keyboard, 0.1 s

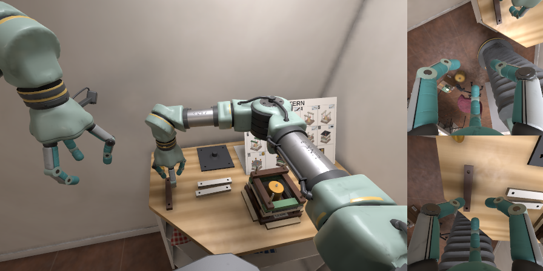R -111 504 411, 0 100 -1, 97 0 -23, 44, tips 0 -30 147, 25 15 146, -26 15 146. L -255 286 269, 0 100 0, 93 0 36, 63, tips 0 40 147, 35 -20 147, -35 -20 147. Base. Camera 602, 0 61 79, 100 0 0

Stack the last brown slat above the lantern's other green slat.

R> a3 f9 s1 q5
